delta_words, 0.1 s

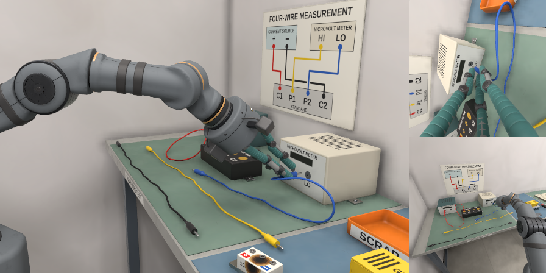R 172 261 750, 71 64 28, 2 38 -92, 14. Base. Camera 333, 0 24 97, 100 0 0

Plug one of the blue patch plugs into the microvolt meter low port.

R right 3 down 7 away 4 cw 1 close 14 B500500500
